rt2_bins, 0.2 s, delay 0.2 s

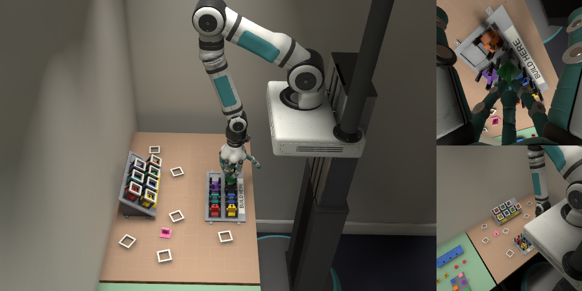R 281 -8 948, 4 7 -100, -2 100 7, 83, tips 0 -119 127, 111 -36 129, 6 7 149, 12 -17 93, -10 -3 149. Base. Camera 361 1300 2219, -1 -76 -65, -100 0 3

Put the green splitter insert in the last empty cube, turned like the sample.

0 129 129 127 128 128 117 145 128 128 128 128 128 128 128 128 128 128 128 128 128 128 128 128 128 128
